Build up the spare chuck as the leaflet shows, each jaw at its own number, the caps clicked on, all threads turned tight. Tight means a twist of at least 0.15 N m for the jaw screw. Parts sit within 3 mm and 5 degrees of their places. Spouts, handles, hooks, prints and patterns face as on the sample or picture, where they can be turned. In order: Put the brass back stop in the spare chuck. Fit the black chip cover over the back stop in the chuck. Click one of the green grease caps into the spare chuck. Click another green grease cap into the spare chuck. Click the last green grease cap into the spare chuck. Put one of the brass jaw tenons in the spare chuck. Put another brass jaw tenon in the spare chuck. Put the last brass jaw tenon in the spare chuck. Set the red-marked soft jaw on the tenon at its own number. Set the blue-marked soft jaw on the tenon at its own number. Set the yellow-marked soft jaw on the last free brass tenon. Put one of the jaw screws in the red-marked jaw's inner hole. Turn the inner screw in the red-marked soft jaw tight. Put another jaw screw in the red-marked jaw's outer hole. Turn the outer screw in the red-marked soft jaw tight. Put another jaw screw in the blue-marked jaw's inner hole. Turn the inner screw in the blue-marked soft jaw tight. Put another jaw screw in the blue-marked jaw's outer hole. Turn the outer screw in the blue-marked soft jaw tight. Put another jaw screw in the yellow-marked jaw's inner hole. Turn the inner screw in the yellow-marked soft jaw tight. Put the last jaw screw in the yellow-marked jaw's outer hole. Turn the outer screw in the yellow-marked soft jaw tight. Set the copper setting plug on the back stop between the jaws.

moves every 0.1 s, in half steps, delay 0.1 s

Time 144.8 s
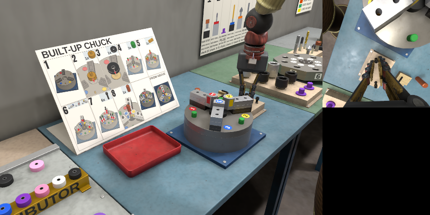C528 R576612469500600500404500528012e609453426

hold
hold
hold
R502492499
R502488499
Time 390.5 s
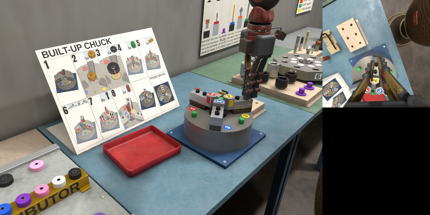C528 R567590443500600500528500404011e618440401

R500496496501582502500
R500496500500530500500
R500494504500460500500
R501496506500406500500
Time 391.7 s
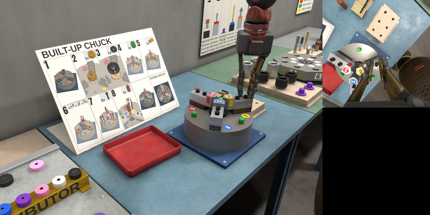C528 R566590444500600500600500500017e617440402

R499496498500418500500
R501496497500470500500
R504496500501540502500
R507498501501594502500
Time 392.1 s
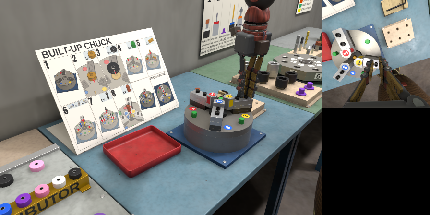C528 R565590444500600500591500542017e616440402

R509498500500622500500
R510498497500628500500
R509498496500628500500
R507498497500630500497
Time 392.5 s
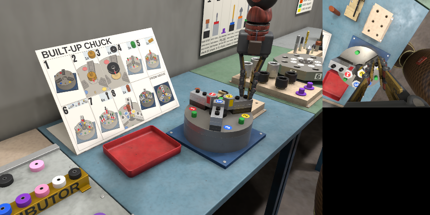C528 R566590444500600500592500462011e617440402

R506496495500630500500
R504496494500630500500
R502496495500628500500
R502496495498620501500
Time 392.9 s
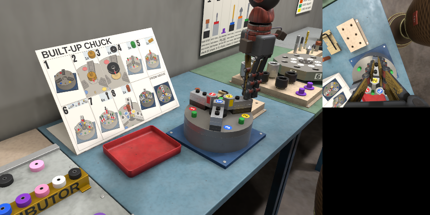C528 R567590443501600500527500404011e618440401

R501496497501578502500
R500496500501534502500
hold
hold
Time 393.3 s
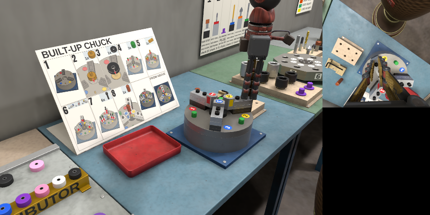C528 R567590442500600500481500402012e618439400

R501496502500502500510
R500494500501498502506
R499494503501458502500
R498496505501412502500
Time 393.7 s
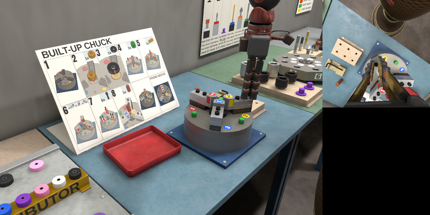C528 R567590442500600500483500401012e618439401

R499496507500384500500
R501496506500386500487
R502498504500424500500
R503498501501468502500
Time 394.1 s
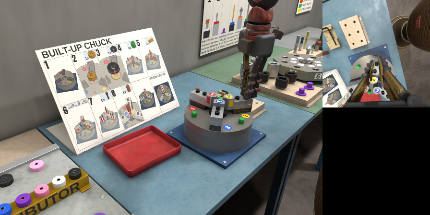C528 R567590443500600500554499416013e618440401

R503496501501510502500
R504496500500532500500
R502496499500528500500
R502496499
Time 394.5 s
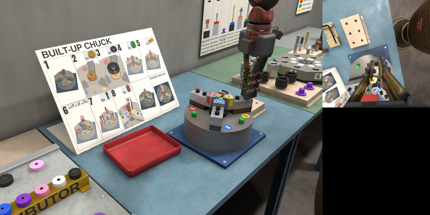C528 R567590443500600500549500413012e618440401

hold
hold
R502496499502542499500
R503496496502580499500
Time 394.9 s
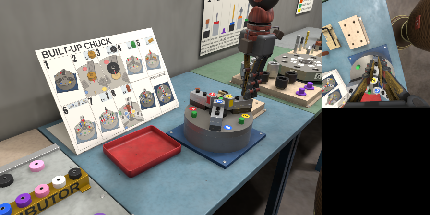C528 R567590443500600500545500411012e618440401

R502496495501600502500
R502496495501594502500
R501496497501564502500
hold
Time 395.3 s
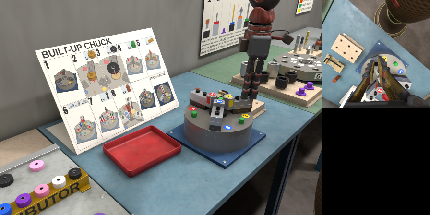C528 R567590442500600500484501401011e618439401

hold
hold
R502496499500502500510
R502496499500502500508
hold
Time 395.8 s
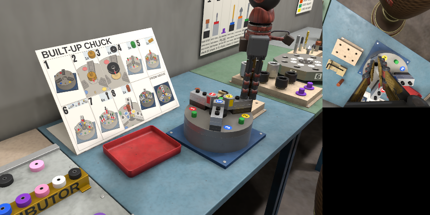C528 R567590442500600500478500402011e618439400

hold
hold
hold
hold
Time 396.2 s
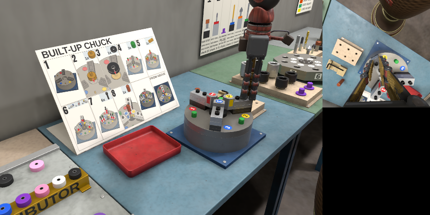C528 R567590442500600500478500402019e618439400

R504494500
R504486500
R502476499
R497468508500500500517
R490462525500502500500
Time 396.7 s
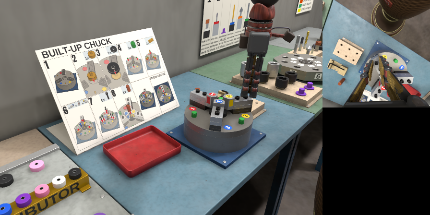C528 R567587442500600501478501402019e619438399

R481468549
R471484574500504500500
R462502592500506500500
R456516603500508500500
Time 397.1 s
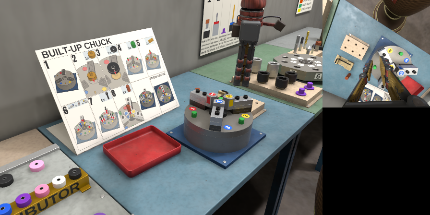C528 R562583453500600500476500403027e618439402

R456524606501508502500
R456530608501510502500
R456534606503510501500
R456540606503510501500
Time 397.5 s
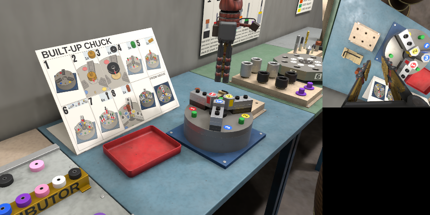C528 R552589475500600499470499405036e608447417

R456544603503508501500
R461548599503508501500
R463546589503508501500
R469544575504506503500
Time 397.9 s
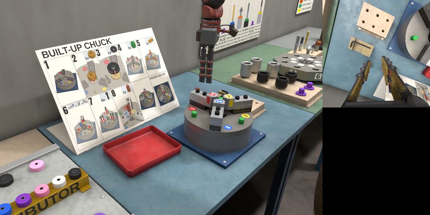C528 R543598496501600499464500407036e598461433

R478536555504504503500
R488530535
R493520517
R498512505
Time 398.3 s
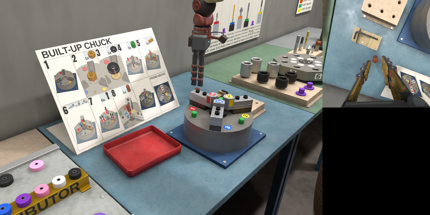C528 R539606506500600500462500408036e593472442

hold
hold
hold
hold
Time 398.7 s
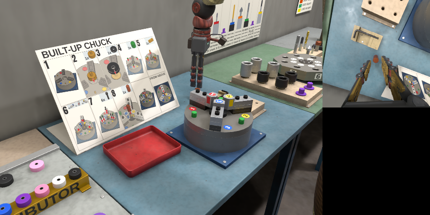C528 R538607507500600500462500408036e592473442

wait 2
R503502501500502500500
R503506501
R503518501
R503526501
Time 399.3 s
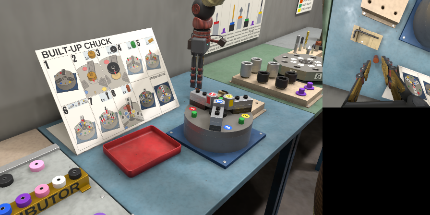C528 R538609507500600500461500408036e592474443

R504526500498500501500
R504514500
hold
hold
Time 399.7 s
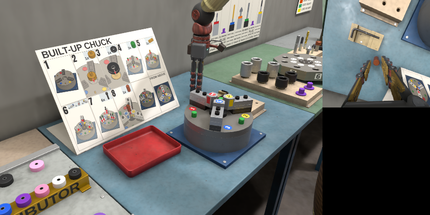C528 R539613507500600499461500408036e591477445

R501496497500500500477
hold
hold
hold
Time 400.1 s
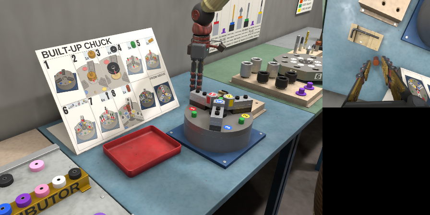C528 R538614507500600499461500408036e591477444

hold
hold
hold
hold
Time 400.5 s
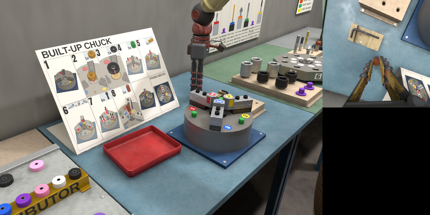C528 R538613507500600499461500408021e591477444

hold
hold
R504496500500500500490
hold
hold
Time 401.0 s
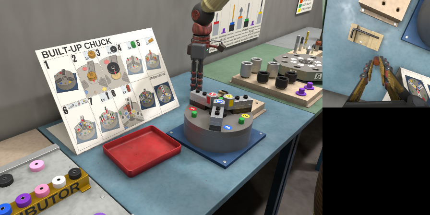C528 R538613507500600499461499408020e591477445

R502496499
hold
hold
hold
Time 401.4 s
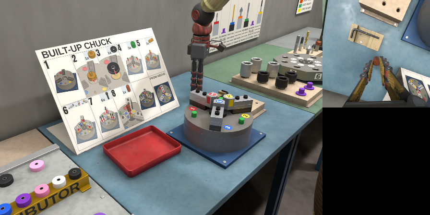C528 R539613507500600499461500408020e591477445

hold
R502494499
R502488499
R503476496
R503460492
R504442480
R505426464
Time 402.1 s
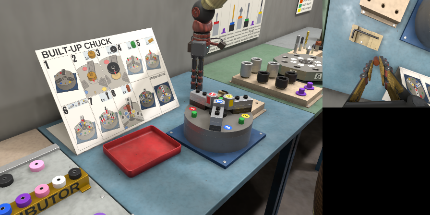C528 R539610506500600499461500408020e592475443

R507416441
R509414422500500500500
R510418406
R510422395
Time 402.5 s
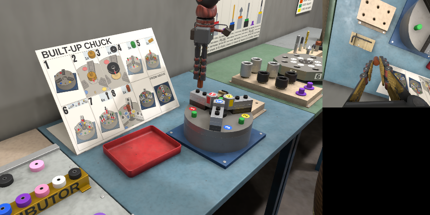C528 R540595496500600500461500408020e597462433

R510430391
R511436386
R512444383
R512448381
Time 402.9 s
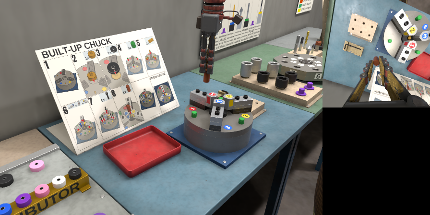C528 R541581474500600501461501408020e604448417

R512458381
R509466385
R510482397
R509496413
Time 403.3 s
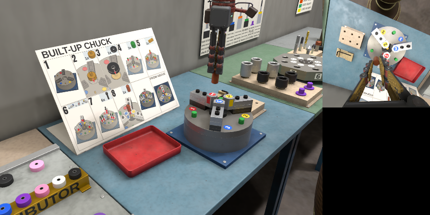C528 R543573451500600501461501408020e611439402

R507512441
R504518467
R503516488
R502508495
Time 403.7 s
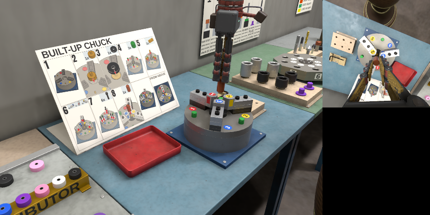C528 R544574438500600500461500408020e613438397

hold
R504496498
hold
hold
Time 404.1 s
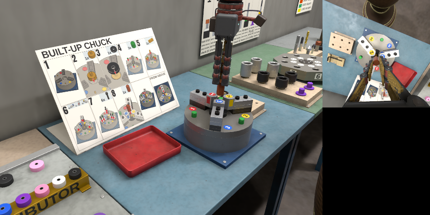C528 R544576437500600500461500408020e613438397

hold
R504498498
R504502500
R504506500
R504508500
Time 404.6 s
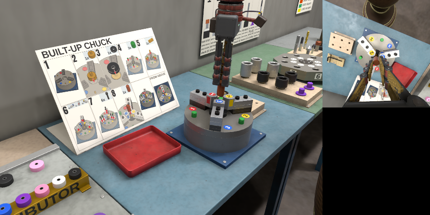C528 R545577437500600500461500408020e613438397

R504508498
R502508499
R502508499
R503506501
